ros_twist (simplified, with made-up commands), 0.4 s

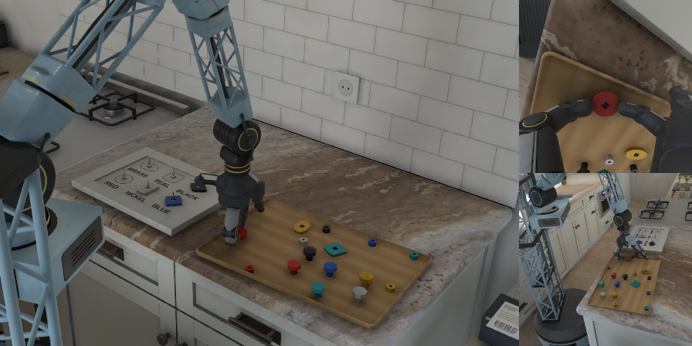R 580 -250 937, 7 0 -100, 100 7 7, 38, tips 0 -31 158, 30 111 167, 0 29 160, -30 112 167. Camera -863 -718 1913, 85 25 -47, 29 -96 2

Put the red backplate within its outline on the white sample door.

twist: {linear: {x: -0.002, y: -0.001, z: 0.060}, angular: {x: 0.00, y: 0.00, z: 0.00}}
gripper: {position: 0.023}
thumb: {thumb_x: 0.000, thumb_y: 0.000, thumb_z: 0.000}
index: {index_x: 0.000, index_y: -0.009, index_z: 0.005}
middle: {middle_x: 0.000, middle_y: 0.000, middle_z: 0.000}
ring: {ring_x: 0.000, ring_y: -0.015, ring_z: 0.007}
